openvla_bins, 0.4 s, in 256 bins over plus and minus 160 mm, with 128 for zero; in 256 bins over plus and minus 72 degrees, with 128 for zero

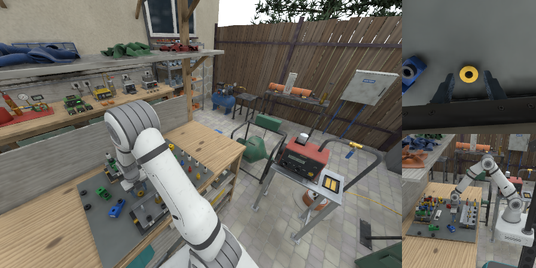R -335 315 737, 0 81 58, 69 -42 59, 50. Base. Camera 728, 0 -81 -58

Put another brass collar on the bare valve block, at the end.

128 136 134 128 128 128 117 128 128 128
